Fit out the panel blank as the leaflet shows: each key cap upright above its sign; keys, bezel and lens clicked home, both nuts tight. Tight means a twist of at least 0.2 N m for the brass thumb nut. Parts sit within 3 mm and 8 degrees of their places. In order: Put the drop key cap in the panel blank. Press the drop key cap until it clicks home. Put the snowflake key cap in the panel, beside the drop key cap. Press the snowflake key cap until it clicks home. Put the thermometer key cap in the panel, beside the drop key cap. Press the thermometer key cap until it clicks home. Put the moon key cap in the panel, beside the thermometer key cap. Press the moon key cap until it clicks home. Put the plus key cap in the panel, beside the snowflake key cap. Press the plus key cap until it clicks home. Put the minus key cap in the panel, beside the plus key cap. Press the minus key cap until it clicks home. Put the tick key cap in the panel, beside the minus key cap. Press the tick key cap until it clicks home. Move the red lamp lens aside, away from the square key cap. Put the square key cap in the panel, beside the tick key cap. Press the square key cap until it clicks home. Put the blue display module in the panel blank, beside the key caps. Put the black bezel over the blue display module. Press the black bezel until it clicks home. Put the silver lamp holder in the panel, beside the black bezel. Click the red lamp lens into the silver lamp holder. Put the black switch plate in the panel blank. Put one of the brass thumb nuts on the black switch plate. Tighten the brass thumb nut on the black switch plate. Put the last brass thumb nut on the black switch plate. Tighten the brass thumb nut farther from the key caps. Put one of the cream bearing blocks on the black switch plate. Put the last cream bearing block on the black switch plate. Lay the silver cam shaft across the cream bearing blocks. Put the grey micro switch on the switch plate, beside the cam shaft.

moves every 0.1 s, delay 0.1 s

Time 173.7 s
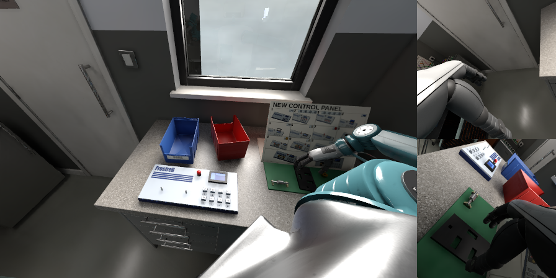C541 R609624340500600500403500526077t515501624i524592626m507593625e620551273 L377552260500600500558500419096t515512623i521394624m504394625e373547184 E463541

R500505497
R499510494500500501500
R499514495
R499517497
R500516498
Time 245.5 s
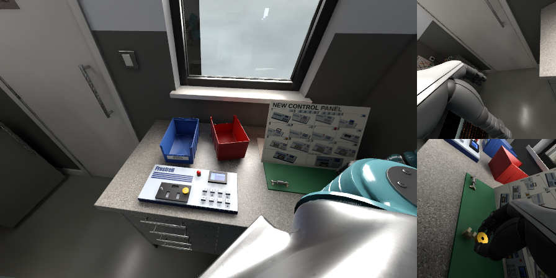C541 R628619322501600500416501555016t515531624i524563625m506561625e621543254 L377553260500600500558500419096t515512623i521394624m504394625e373547184 E463541

R434496500500479501500e500485500
R432499500500477501500
R432500500500476501500
R433500500500475501500
R434500500500474501500
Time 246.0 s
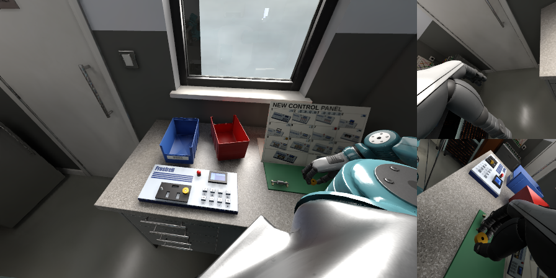C541 R593618322501600500401501516016t515530624i524562625m506561625e621538259 L377552260500600500558500419096t515512623i521394624m504394625e373547184 E463541

R434500499500473501500
R434500499500472501500
R435500500500471501500
R435499500500471500500
R435499499500471500500
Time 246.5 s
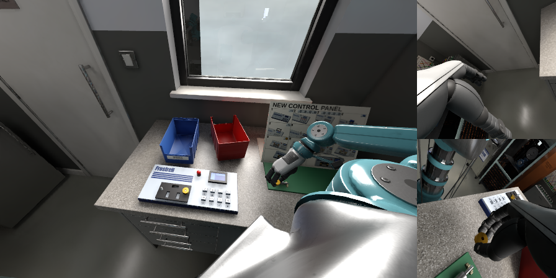C541 R558618323501600500407501464016t515530624i524562625m506561625e618539285 L377552260500600500558500419096t515512623i521394624m504394625e373547184 E463541

R435500499500471501500
R435500500499471501500
R435500500500472500500
R435500500500472500500
R435499499500472501500e432507555
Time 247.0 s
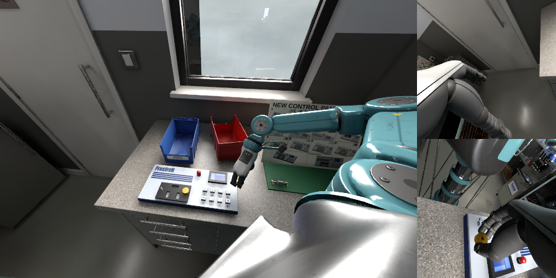C541 R523618323501600500438500422016t515530624i524562625m506561625e596545320 L377552260500600500558500419096t515512623i521394624m504394625e373547184 E463541

R434499499500473501500
R434499500501473501500
R434500499500474500500
R433500499500476500500
R432500499500477501500e415505506
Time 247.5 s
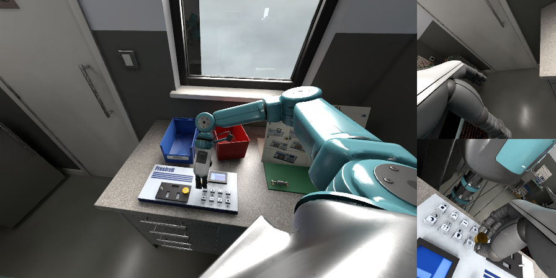C541 R488618324501600500482500402016t515530624i524562625m506561625e555548339 L377552260500600500558500419096t515512623i521394624m504394625e373547184 E463541

R433500498500478501500e415504496
R435501499501481500500e419505486
R440503499501484500500e425508477
R453508499501488501500e440510475
R468513499501492501500e457510477
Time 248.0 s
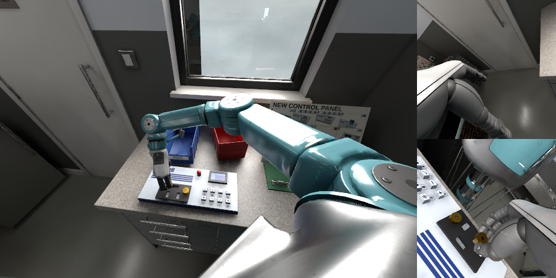C541 R456619324500600499514499401016t515530624i524562625m506561625e514552332 L377553260500600500558500419096t515512623i521394624m504394625e373547184 E463541

R485510500
R495504501501499500500
hold
hold
hold
hold
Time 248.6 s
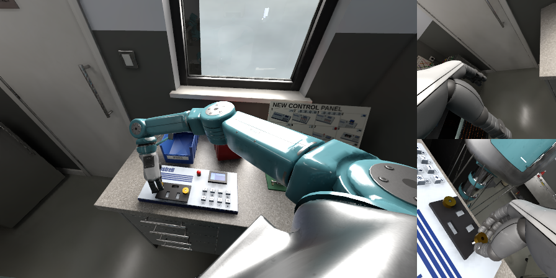C541 R452622324500600500518500402016t515530624i524562625m506561625e507554328 L377552260500600500558500419096t515512623i521394624m504394625e373547184 E463541

R500502500
R500503499
R500505499
R500506500
R500506500
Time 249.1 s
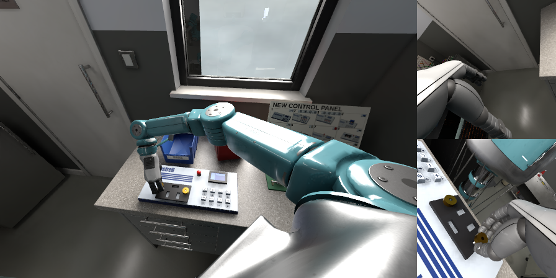C541 R452623324500600500518500402016t515530624i524562625m506561625e507555328 L377552260500600500558500419096t515512623i521394624m504394625e373547184 E463541

R500505500
R500505500
hold
R500501500
hold
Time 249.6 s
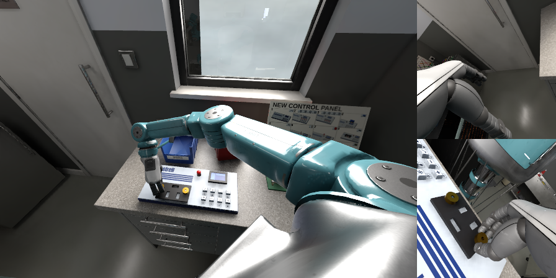C541 R452626324500600500518500402016t515531624i524562625m506561625e507556327 L377552260500600500558500419096t515512623i521394624m504394625e373547184 E463541

hold
R500501500500518500500t500512497m500494498
R500502501501537500500
R500502501501550501500t500510498i499495499m500496499e551496524
R500502501500556501500i499494498m499495498
R500501502499555501500i499495498e548488517
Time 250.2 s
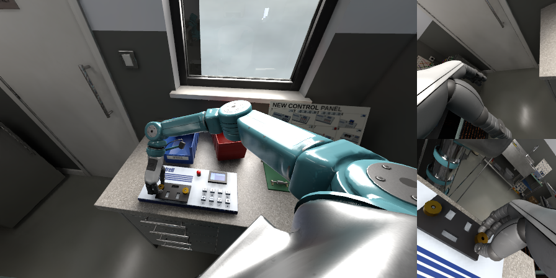C541 R452626324500600501464501407016t515530624i524563625m507561626e519556334 L377553260500600500558500419096t515512623i521394624m504394625e373548184 E463541

R500502502499552501500t501508498i499495499m500496499
R500501501499542501500t501507498i499496499m500497499
R500501501499529501500e510480504
R500502501500521500500t501506499i499496499
R500501500500519500500t501505499m500498499
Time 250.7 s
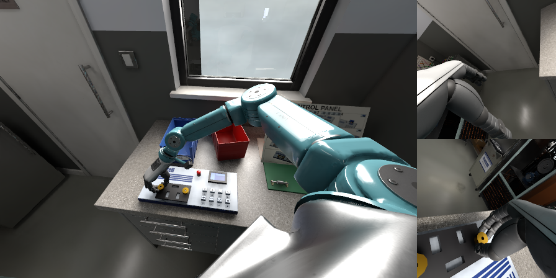C541 R452626325500600500408500460017t515530624i525563625m506561625e536544339 L377553260500600500558500419096t515512623i521394624m504394625e373547184 E463541

R500501501500518500500t501506499e487470498
R500502501500518500500e487472497
R501502500500518499500i499497499e497490499
R501502499500521499500
R501502500500525500500
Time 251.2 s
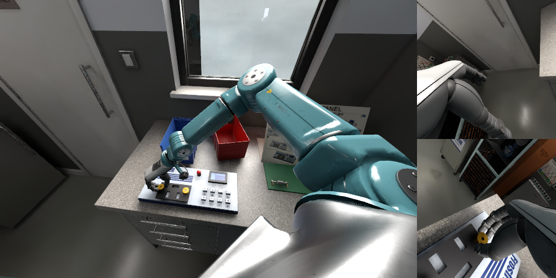C541 R452626325501600500401501489017t514530624i524563625m506561625e533535339 L377553260500600500558500419096t515512623i521394624m504394625e373547184 E463541

R500501501500528501500
R500501501500529500500t504506498i499496499m500497499
R500502500501537500500e497527497
R500502500501550500500
R501501500500558500500t503509498i499495499m500497499e471526491
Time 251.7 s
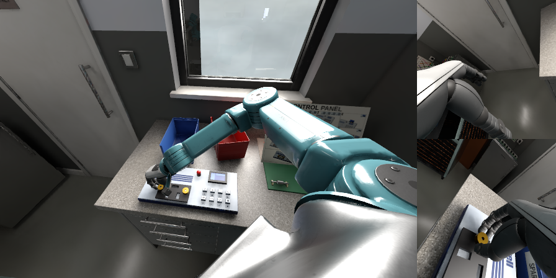C541 R452626325500600500416500555017t514530624i524562625m506561625e536552338 L377552260500600500558500419096t515512623i521394624m504394625e373547184 E463541

R501501500500560500500t503512497i499494498m500496498
R500501500501560499500t503513497i499493498m500495498e456523482
R500501500501559499500
R500501499501543499500t504512497i499495498m500496499
R500501499501520499500
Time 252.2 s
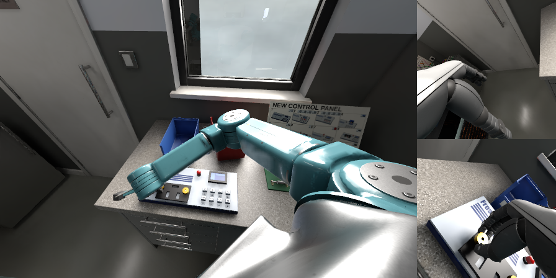C541 R453626325499600500500500600016t514530624i524562625m506560625e517564331 L377553260500600500558500419096t515512623i521394624m504394625e373547184 E463541

hold
hold
Rt504511497
R500500500499502499500t503507498i499496499m500498499
R499500500499508500500t501502500i500499500m500499500e494500497
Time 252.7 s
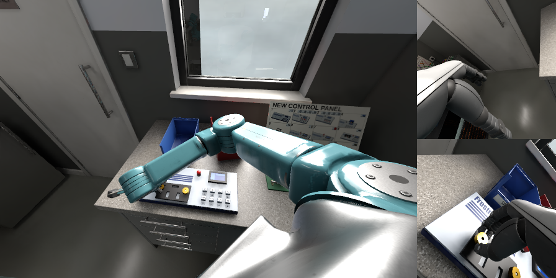C541 R453626324500600500505500600016t514530624i524562625m507560625e516564330 L377553260500600500558500419096t515512623i521394624m504394625e373547184 E463541

R499500500500506500500t500499500i500501500m500501500
R499500500500486499500t500499500i500501500m500501500
R499500500500464499500t501498500i500502500m500502500
R500500500500449500500t500498500i500503500m500502500e536481520
R501500500500443500500t500497500i500502500m500503500
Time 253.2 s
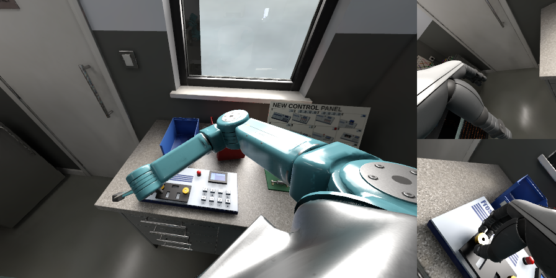C541 R452626324500600500467500594022t514527624i525565625m506563626e523560334 L377553260500600500558500419096t515512623i521394624m504394625e373547184 E463541

R501500500500441500500e543477517
R501500500499441500500
R501500500499444500500t501500500i500501500m500503500e526473508
R501500501499448500500
R500499501499460501500
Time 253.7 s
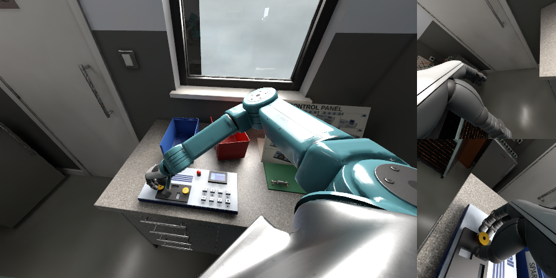C541 R453627324501600500402501520026t515525624i524566625m506567626e538546339 L377552260500600500558500419096t515512623i521394624m504394625e373547184 E463541

R499498502499474501500i499501500
R499499501499481500500
R499500501500483500500e485478497
R499500502500483500500e491492498
R499500501500483500500
